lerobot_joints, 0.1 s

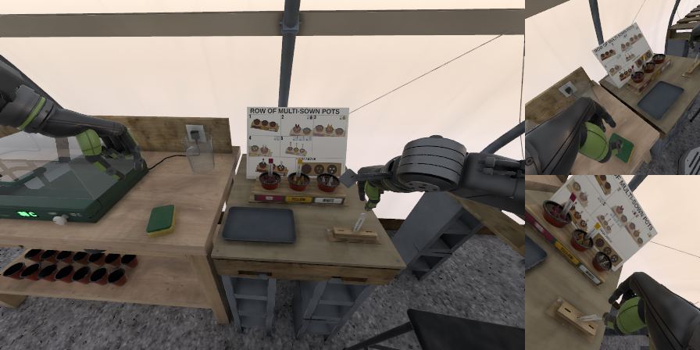R joints 109 60 -92 127 64 -88 62, 456 -246 138, 7 -20 -98, 100 1 7, 8, tips 15 30 125, 16 63 126, 6 44 74, -10 40 66, -21 39 60. L joints 96 76 -55 107 107 -89 22, 403 305 253, -10 -24 -97, -94 34 1, 12, tips 15 -28 124, 15 -66 125, 6 -43 75, -10 -40 66, -21 -39 60. Torso joints 338. Base. Camera 111 4 461, 81 5 -58, 6 -100 0
{"right_j1.pos": 108.7, "right_j2.pos": 60.1, "right_j3.pos": -91.6, "right_j4.pos": 127.0, "right_j5.pos": 64.5, "right_j6.pos": -88.1, "right_j7.pos": 62.0, "right_grip.pos": 8, "right_thumb_x.pos": 14.8, "right_thumb_y.pos": 30.3, "right_thumb_z.pos": 124.5, "right_index_x.pos": 15.6, "right_index_y.pos": 63.1, "right_index_z.pos": 125.8, "right_middle_x.pos": 6.3, "right_middle_y.pos": 43.7, "right_middle_z.pos": 74.2, "right_ring_x.pos": -9.7, "right_ring_y.pos": 39.9, "right_ring_z.pos": 66.0, "right_little_x.pos": -21.5, "right_little_y.pos": 39.0, "right_little_z.pos": 59.6, "left_j1.pos": 95.9, "left_j2.pos": 76.0, "left_j3.pos": -55.2, "left_j4.pos": 106.7, "left_j5.pos": 107.3, "left_j6.pos": -88.8, "left_j7.pos": 22.1, "left_grip.pos": 12, "left_thumb_x.pos": 14.8, "left_thumb_y.pos": -27.7, "left_thumb_z.pos": 123.9, "left_index_x.pos": 15.3, "left_index_y.pos": -65.9, "left_index_z.pos": 125.3, "left_middle_x.pos": 6.0, "left_middle_y.pos": -43.2, "left_middle_z.pos": 74.6, "left_ring_x.pos": -10.1, "left_ring_y.pos": -40.0, "left_ring_z.pos": 65.9, "left_little_x.pos": -21.3, "left_little_y.pos": -38.8, "left_little_z.pos": 59.8, "t1.pos": 337.9, "forward.pos": 0.0, "left.pos": 0.0, "turn_left.pos": 0.0}

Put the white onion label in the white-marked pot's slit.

{"right_j1.pos": 109.7, "right_j2.pos": 59.9, "right_j3.pos": -93.2, "right_j4.pos": 129.0, "right_j5.pos": 64.5, "right_j6.pos": -91.1, "right_j7.pos": 69.7, "right_grip.pos": 9, "right_thumb_x.pos": 15.0, "right_thumb_y.pos": 30.2, "right_thumb_z.pos": 124.5, "right_index_x.pos": 15.4, "right_index_y.pos": 63.4, "right_index_z.pos": 125.8, "right_middle_x.pos": 6.3, "right_middle_y.pos": 43.6, "right_middle_z.pos": 73.9, "right_ring_x.pos": -9.8, "right_ring_y.pos": 39.9, "right_ring_z.pos": 66.1, "right_little_x.pos": -21.3, "right_little_y.pos": 39.2, "right_little_z.pos": 59.0, "left_j1.pos": 95.8, "left_j2.pos": 76.1, "left_j3.pos": -55.3, "left_j4.pos": 106.8, "left_j5.pos": 107.3, "left_j6.pos": -88.6, "left_j7.pos": 22.0, "left_grip.pos": 12, "left_thumb_x.pos": 15.1, "left_thumb_y.pos": -27.5, "left_thumb_z.pos": 124.0, "left_index_x.pos": 14.6, "left_index_y.pos": -65.4, "left_index_z.pos": 125.6, "left_middle_x.pos": 6.0, "left_middle_y.pos": -43.2, "left_middle_z.pos": 74.6, "left_ring_x.pos": -9.9, "left_ring_y.pos": -39.9, "left_ring_z.pos": 65.8, "left_little_x.pos": -20.6, "left_little_y.pos": -39.1, "left_little_z.pos": 59.4, "t1.pos": 338.8, "forward.pos": -0.1, "left.pos": 0.2, "turn_left.pos": 0.0}
